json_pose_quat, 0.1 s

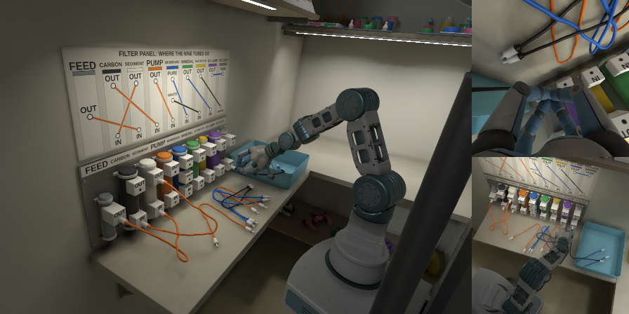R 638 -125 954, 72 21 -66, 52 48 71, 6, tips 0 -13 154, 11 0 154, 0 11 154, -11 0 153. Base. Camera -102 664 1472, 64 -65 -40, -68 -72 8
{"arm": {"position": [0.638, -0.125, 0.954], "rotation": [0.293, 0.425, 0.807, 0.287], "gripper": 0.006, "thumb": [0.000, -0.013, 0.154], "index": [0.011, 0.000, 0.154], "middle": [0.000, 0.011, 0.154], "ring": [-0.011, 0.000, 0.153]}, "base": [0.000, 0.000, 0.000]}

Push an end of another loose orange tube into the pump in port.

{"arm": {"position": [0.609, -0.104, 0.949], "rotation": [0.198, 0.573, 0.744, 0.280], "gripper": 0.017, "thumb": [0.000, -0.018, 0.157], "index": [0.019, 0.000, 0.158], "middle": [0.000, 0.019, 0.157], "ring": [-0.018, 0.000, 0.157]}}
